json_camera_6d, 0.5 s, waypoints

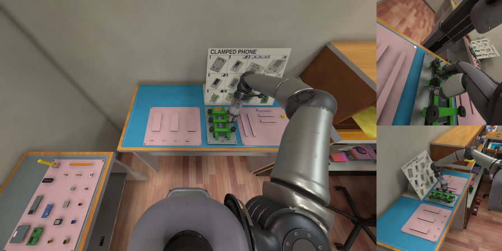R 229 -34 657, 0 51 86, -48 76 -45, 17, tips 13 25 104, 20 54 105, 5 55 105, -9 34 51. Base. Head 0 59. Camera 602, 0 -51 -86
{"arm": {"position": [0.229, -0.034, 0.657], "rotation": [0.878, 0.412, -0.244, -0.479, 0.756, -0.446], "gripper": 0.017, "thumb": [0.013, 0.025, 0.104], "index": [0.020, 0.054, 0.105], "middle": [0.005, 0.055, 0.105], "ring": [-0.009, 0.034, 0.051]}, "base": [0.000, 0.000, 0.000], "head": [0.002, 1.029]}

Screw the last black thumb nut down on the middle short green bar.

{"arm": {"position": [0.228, -0.034, 0.657], "rotation": [-0.196, 0.842, -0.502, -0.981, -0.167, 0.102], "gripper": 0.003, "thumb": [0.014, 0.042, 0.099], "index": [0.019, 0.047, 0.103], "middle": [0.005, 0.048, 0.103], "ring": [-0.009, 0.035, 0.048]}, "base": [0.001, -0.001, 0.000], "head": [-0.009, 1.027]}
